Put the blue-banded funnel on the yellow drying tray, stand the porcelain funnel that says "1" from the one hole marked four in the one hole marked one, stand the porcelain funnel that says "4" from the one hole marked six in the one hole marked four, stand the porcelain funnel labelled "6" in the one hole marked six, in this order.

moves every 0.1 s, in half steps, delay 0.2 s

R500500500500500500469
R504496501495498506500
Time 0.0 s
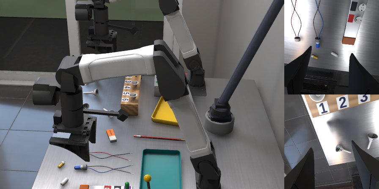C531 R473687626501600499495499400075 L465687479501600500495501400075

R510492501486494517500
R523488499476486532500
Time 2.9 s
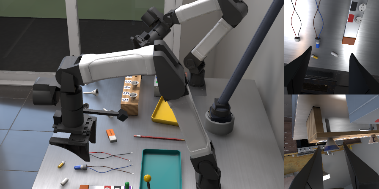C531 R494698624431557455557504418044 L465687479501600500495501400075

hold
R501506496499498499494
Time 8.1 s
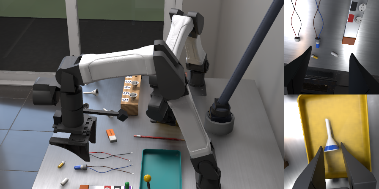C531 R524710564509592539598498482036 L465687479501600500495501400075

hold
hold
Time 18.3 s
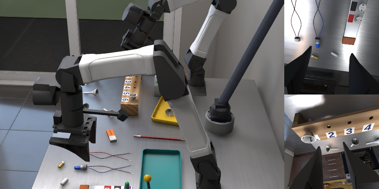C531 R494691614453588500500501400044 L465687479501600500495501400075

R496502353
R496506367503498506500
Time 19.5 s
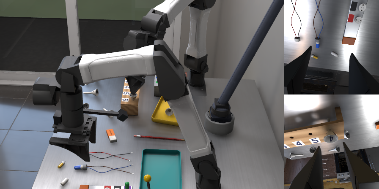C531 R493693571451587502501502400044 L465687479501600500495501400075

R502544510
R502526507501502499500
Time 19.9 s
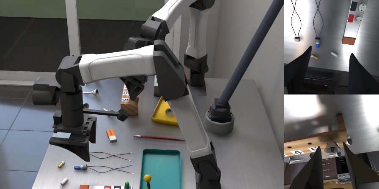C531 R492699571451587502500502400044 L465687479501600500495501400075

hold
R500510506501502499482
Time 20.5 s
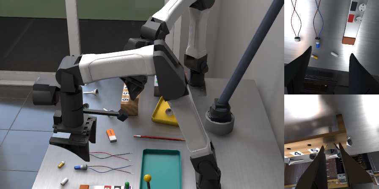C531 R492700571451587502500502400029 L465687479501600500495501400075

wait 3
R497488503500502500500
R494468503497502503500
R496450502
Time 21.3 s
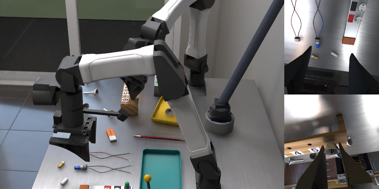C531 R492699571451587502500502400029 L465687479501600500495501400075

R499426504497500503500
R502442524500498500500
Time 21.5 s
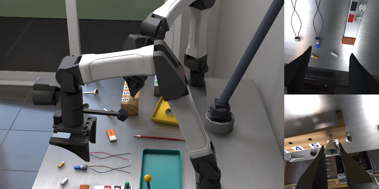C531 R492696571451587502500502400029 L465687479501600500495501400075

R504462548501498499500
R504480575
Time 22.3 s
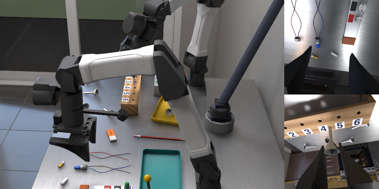C531 R492685588451587503500503400029 L465687479501600500495501400075

hold
hold
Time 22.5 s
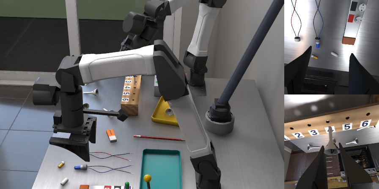C531 R493687593451587503501504400029 L465687479501600500495501400075

R500508500499500501500
R501516501
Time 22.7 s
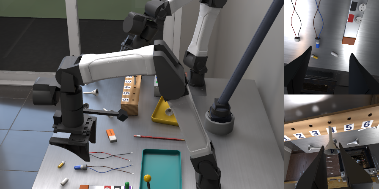C531 R493687593451587503501504400029 L465687479501600500495501400075

R500514503
hold
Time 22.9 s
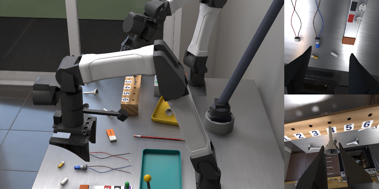C531 R493688593451587503501504400029 L465687479501600500495501400075

hold
hold
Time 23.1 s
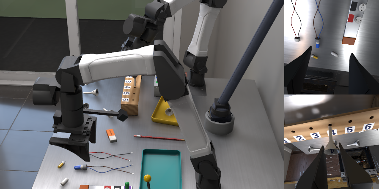C531 R493689593452587504501504400029 L465687479501600500495501400075

R497506497500502500500
R497514497
R498522496501502501500
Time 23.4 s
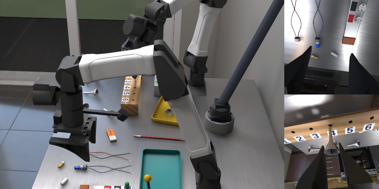C531 R493690593451587504501504400029 L465687479501600500495501400075

R503532497502502504500
R504546498503500503500
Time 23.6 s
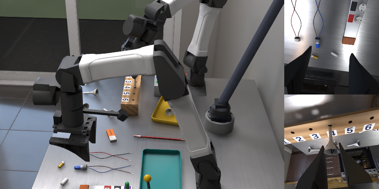C531 R493690593451587503500504400029 L465687479501600500495501400075

R504556498503500500500
R500548500
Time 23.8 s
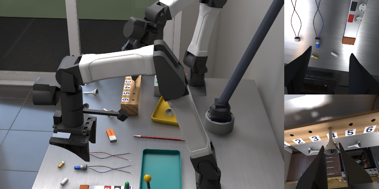C531 R493692593451587504500504400029 L465687479501600500495501400075

R499536501
hold
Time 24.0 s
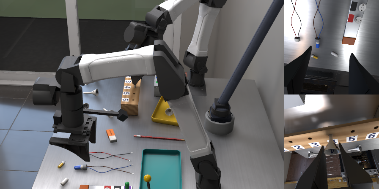C531 R493697593450587504500505400029 L465687479501600500495501400075

R500512500501500499500
hold
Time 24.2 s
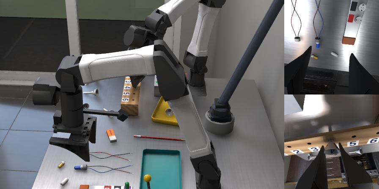C531 R493699593451587504500505400029 L465687479501600500495501400075

hold
R500508500501500499515
hold
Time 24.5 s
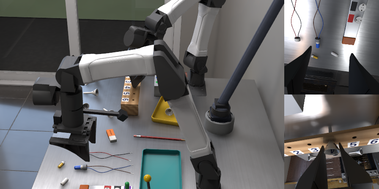C531 R493700593451587505500505400029 L465687479501600500495501400075

hold
hold
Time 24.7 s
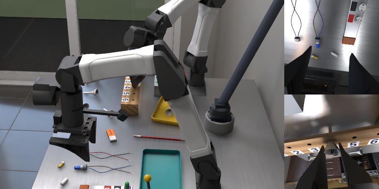C531 R493700593451587505500505400029 L465687479501600500495501400075

hold
hold
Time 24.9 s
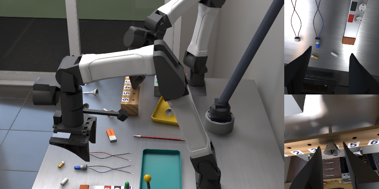C531 R493700593451587505500505400044 L465687479501600500495501400075

R497466500499500501500 L502496524504512507467
R494428500 L504494551507526513500
R494406503497500503500 L510494586510538518500
R496406510 L513494614512544519500
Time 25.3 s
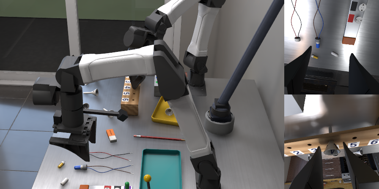C531 R493700593451587505500505400044 L465687479501600501494501400075

R501412528 L515492630513542518500
R504416542 L515492635512540517500
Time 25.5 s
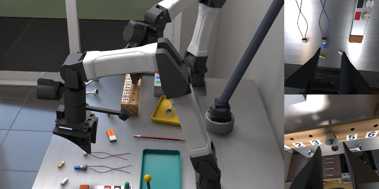C531 R493692593451587505500506400044 L466687485497600504483503401042

R509438549 L510498638513538515500
R511464549500498497500 L507506644512538514500
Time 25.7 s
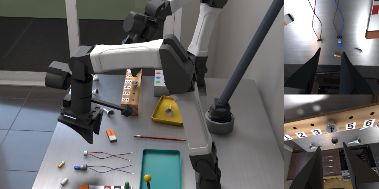C531 R493685595451587505499505400044 L466687496492599508470505405042

R511484535 L509510645512540514500
L510514647512542514500
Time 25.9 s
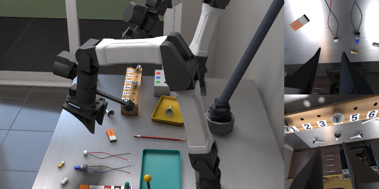C531 R493681598450587505499505400044 L467687505489599511462506408042

R500490506 L514518645515542514500
R500492503499500501500 L517524642515542514500
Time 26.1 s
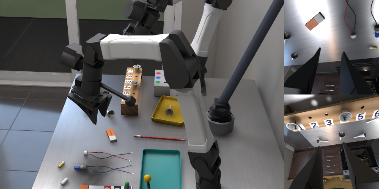C531 R495679603452588505500506400044 L468687519486598517449508414042

L520528637516542512500
L518534630516542512500
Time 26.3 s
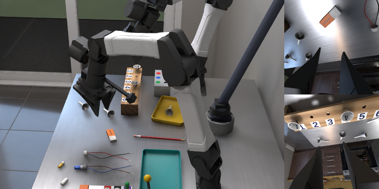C531 R494679603452588505500506400044 L469689532485596522438508422042

L517546610514540511500
L515556586512536508500
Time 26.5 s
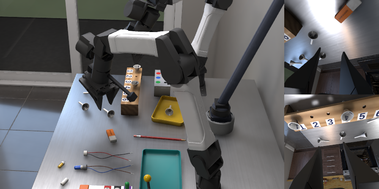C531 R494679603452588505500506400044 L470690540484595527431509428042

L512554558509530505500
L511550535504522501500
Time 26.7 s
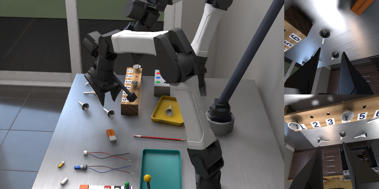C531 R494679603452588505500506400044 L472694552485593534421509439042

hold
L507526507
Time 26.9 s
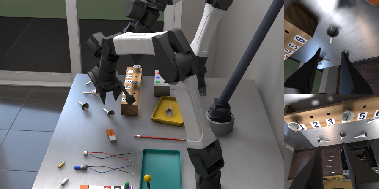C531 R494679603452588505500506400044 L473698558485591539416509447042

hold
hold
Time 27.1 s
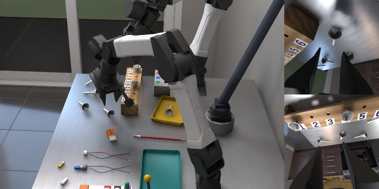C531 R494679603452588505500506400044 L473700560486591540414509451042

L508520494494490495500
L511524488491480492500
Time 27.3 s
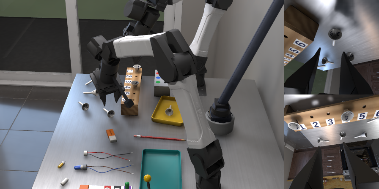C531 R494679603452588505500506400044 L473700560486590540413509451042

L510540490491476492500
L508558497493482493500
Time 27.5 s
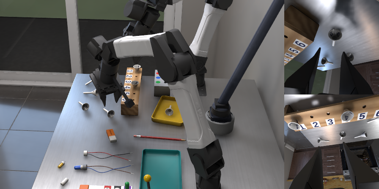C531 R494679603452588505500506400044 L473701560486591539415509448042

L506570500
L504568498
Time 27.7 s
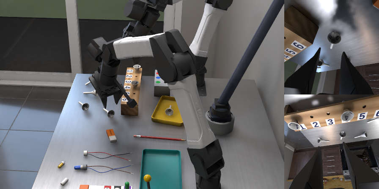C531 R494679603452588505500506400044 L473703559484592537419510442042

L503552497
L501536499
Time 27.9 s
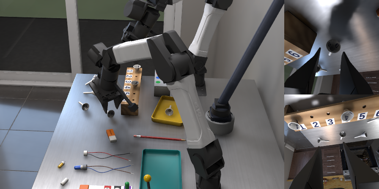C531 R494679603452588505500506400044 L474708559485592535421510440042

L501524499
hold
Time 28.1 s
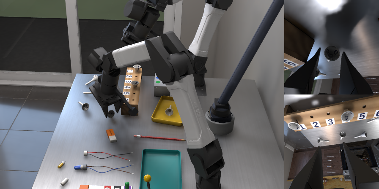C531 R494679603452588505500506400044 L474711559485592535421510440042

hold
hold
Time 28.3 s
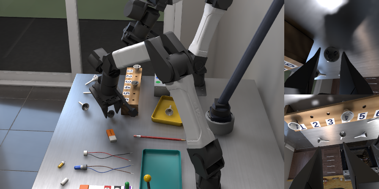C531 R494679603452588505500506400044 L473712559484592536421510440042

L504516496499500499484
hold
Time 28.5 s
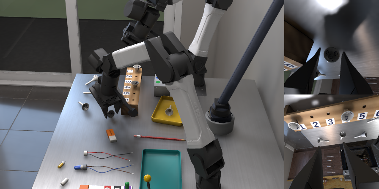C531 R494679603452588505500506400044 L473712559484592536421510440042

hold
L504516496497500497494
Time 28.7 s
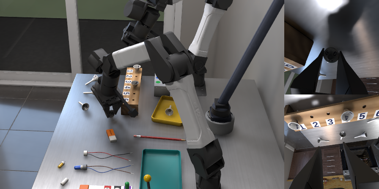C531 R494679603452588505500506400044 L473712559484592536421510440029

hold
hold
